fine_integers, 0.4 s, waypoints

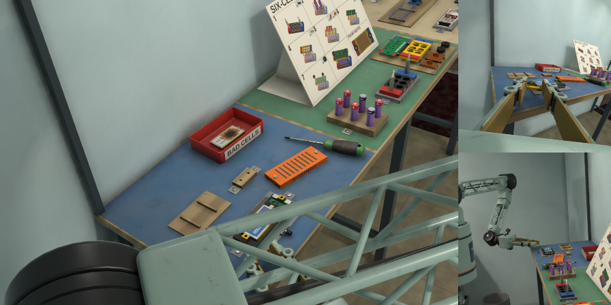R 534 146 42, 87 -48 -8, -48 -88 0, 40. Base. Camera 186 601 771, 52 -58 -63, -78 -61 -8
53381,14581,4184,20220,-5169,18718,3953,0,0,0

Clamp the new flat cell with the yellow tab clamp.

67923,13804,6460,24014,-3941,16418,3011,2,-7,2
